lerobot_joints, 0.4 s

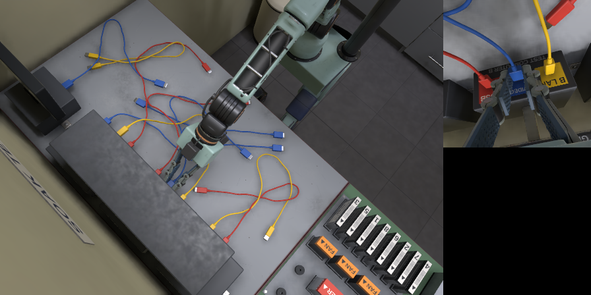R joints -11 28 -6 93 -5 19 10, 723 62 873, 64 0 -77, -1 100 0, 19. Torso joints 163. Base. Camera 851 229 1786, -31 -15 -94, -69 71 12
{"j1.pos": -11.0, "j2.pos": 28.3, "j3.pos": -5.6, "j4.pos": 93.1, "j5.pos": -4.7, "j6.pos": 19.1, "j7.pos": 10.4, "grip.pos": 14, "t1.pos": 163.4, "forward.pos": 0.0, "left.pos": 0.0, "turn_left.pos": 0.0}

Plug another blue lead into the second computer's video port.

{"j1.pos": -10.9, "j2.pos": 29.4, "j3.pos": -5.7, "j4.pos": 92.0, "j5.pos": -4.6, "j6.pos": 17.8, "j7.pos": 10.5, "grip.pos": 0, "t1.pos": 163.3, "forward.pos": 0.2, "left.pos": 0.0, "turn_left.pos": 0.0}
